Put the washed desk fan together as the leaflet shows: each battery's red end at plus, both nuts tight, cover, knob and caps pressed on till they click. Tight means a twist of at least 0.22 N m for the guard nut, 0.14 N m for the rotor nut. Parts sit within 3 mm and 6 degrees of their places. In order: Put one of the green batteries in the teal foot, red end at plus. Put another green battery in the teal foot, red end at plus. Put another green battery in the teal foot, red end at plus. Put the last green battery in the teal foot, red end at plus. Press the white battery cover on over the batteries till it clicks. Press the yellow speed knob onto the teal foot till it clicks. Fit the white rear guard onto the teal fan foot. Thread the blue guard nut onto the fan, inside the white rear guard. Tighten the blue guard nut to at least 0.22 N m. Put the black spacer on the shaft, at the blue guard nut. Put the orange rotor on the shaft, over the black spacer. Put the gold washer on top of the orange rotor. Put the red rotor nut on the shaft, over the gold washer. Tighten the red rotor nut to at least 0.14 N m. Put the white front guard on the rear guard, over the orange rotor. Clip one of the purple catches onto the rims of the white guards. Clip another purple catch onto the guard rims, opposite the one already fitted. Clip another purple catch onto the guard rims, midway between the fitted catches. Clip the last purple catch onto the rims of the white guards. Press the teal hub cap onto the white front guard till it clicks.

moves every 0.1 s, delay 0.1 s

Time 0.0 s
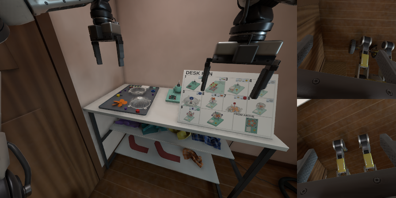C526 R556524316500600500588500453110e577482248 L460509353500600500588500453110e422481299 E528526

hold
R500498500 L500498500
R500494500e500494500 L500494500e500494500
R500489500e500488500 L500489500e499488500
R500484500e500482500 L500484500e499483500
R500479500e500480500 L500479500e500480500
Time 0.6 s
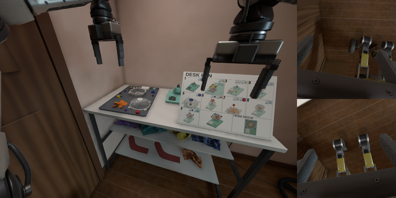C526 R556524316500600500588500453110e577483248 L460509353500600500588500453110e422482299 E528526

R500474500e499478501 L500474500e502477500
R500474500e498478501 L500474500e503477500
R500477500e499479500 L500477500e502478500
R500480500e500480500 L500480500e500479500
R500480500e500479500 L500479500e500479500
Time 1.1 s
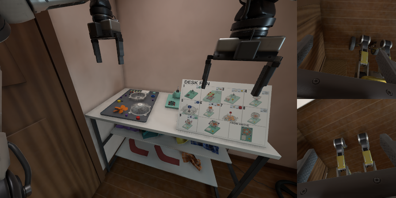C526 R556522316500600500588500453110e577482248 L460507353500600500588500453110e423481298 E528526

R500479500e500479500 L500479500e500479500
R500480500e500479500 L500480500e499480500
R500480500e500480500 L500480500e499480500
R500479500e500480500 L500480500e500479500
R500479500e500479500 L500479500e501479500
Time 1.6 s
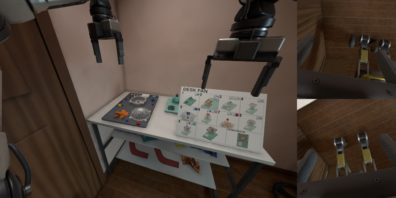C526 R556522316500600500588500453110e577482248 L460507353500600500588500453110e423481298 E528526

R500480500e500479500 L500479500e500479500
R500480500e500479500 L500480500e499480500
R500480500e500480500 L500480500e499480500
R500480500e500480500 L500480500e500480500
R500480500e500480500 L500480500e500480500
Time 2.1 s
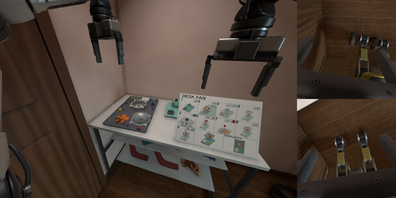C526 R556523316500600500588500453110e577483248 L460507353500600500588500453110e423482299 E528526

R500481500e501480500 L500481500e500480500
R500482500e501480500 L500483500e498480500
R500486500e502481500 L500486500e496482500
R500492500e502487500 L500491500e497488500
hold
